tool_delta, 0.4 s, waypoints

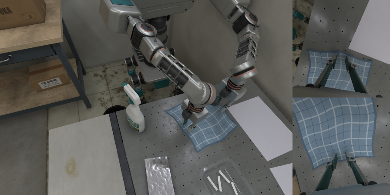R 195 758 365, 0 100 0, 50 0 -87, 32. L 380 759 474, 0 100 0, 50 0 -86, 32. Camera 1542, -1 82 57, 100 1 0

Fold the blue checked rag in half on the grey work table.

R500500504500500500500 L500500503500500500500
